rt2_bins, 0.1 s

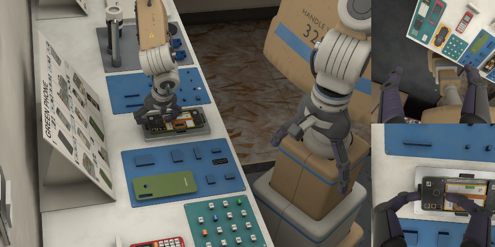R 244 -419 24, -10 -25 -96, -88 48 -3, 46, tips 0 -32 130, 0 31 130. L 386 136 416, 0 0 -100, 0 -100 0, 126, tips 0 75 146, 0 -74 147. Base. Camera 1002 404 1096, -53 -49 -69, -72 69 6

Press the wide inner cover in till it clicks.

0 128 128 130 135 125 128 185 128 132 128 128 123 128 128 128 128 128 128 128 0 128 128 128 128 128 128 128 128 128
